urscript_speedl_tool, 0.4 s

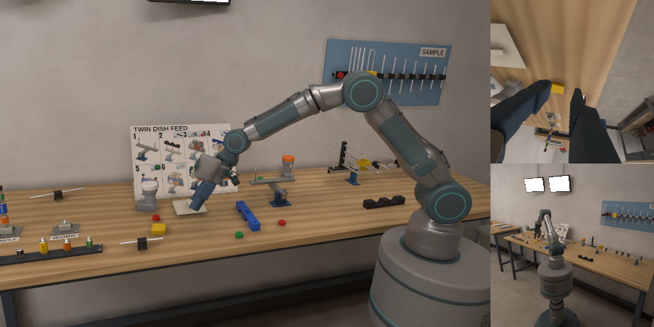R -130 514 1054, -50 86 -4, 7 0 -100, 36. Base. Camera 631, 2 33 94, 100 -5 0

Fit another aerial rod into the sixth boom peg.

speedl(in_tool([-0.168, 0.120, 0.126, -0.20, 0.01, -0.38]), a=5)
rq_move(152)
set_base([0.000, 0.000, 0.000])
